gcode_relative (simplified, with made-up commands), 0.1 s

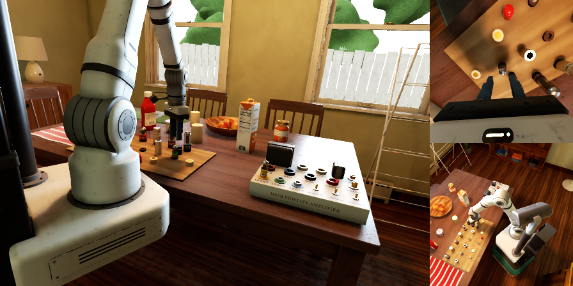R 408 242 104, 0 0 -100, 10 100 0, 36. Base. Camera -117 -536 400, 65 69 -32, 74 -67 6

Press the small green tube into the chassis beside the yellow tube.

G91 G1 X-0.1 Y0.4 Z-5.2
